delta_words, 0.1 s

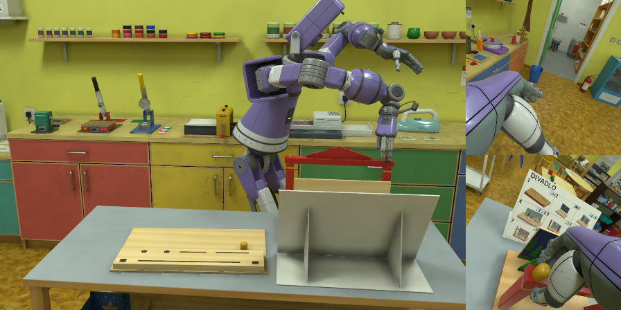R 531 444 1592, 2 100 -1, -44 0 -90, 37, tips 15 22 124, 24 72 125, 6 75 125, -10 41 64. L 748 191 2064, 28 65 -70, -93 0 -36, 96, tips 15 12 123, 21 -106 124, 4 -106 125, -13 -107 122. Base. Camera 704, 0 27 96, 100 0 0

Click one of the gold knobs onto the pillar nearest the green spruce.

R up 10 tipaway 0 open 1t500500501i500500500m500501501r500499502 L right 0 B500500500
